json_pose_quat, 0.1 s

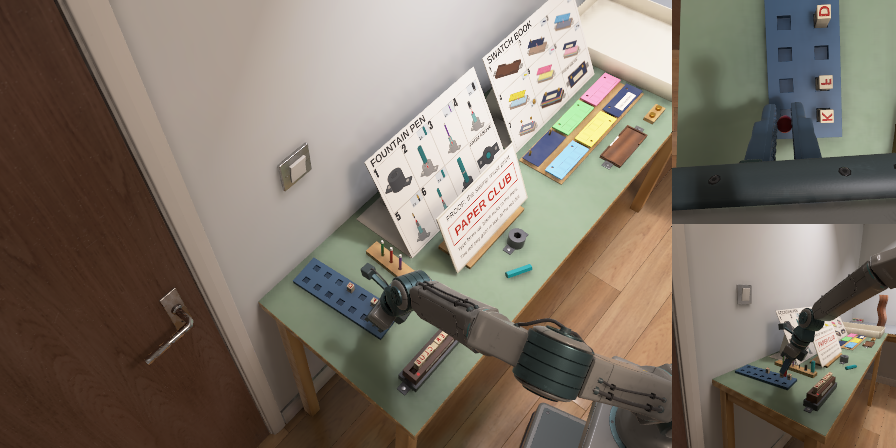R 675 30 72, 42 -6 -91, -12 -99 1, 12. Base. Camera 350 627 1389, 33 -48 -81, -88 -47 -7
{"arm": {"position": [0.675, 0.030, 0.072], "rotation": [0.016, 0.975, -0.058, 0.216], "gripper": 0.012}, "base": [0.000, 0.000, 0.000]}

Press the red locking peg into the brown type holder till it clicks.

{"arm": {"position": [0.657, 0.041, 0.097], "rotation": [0.006, 0.975, 0.047, 0.218], "gripper": 0.000}}
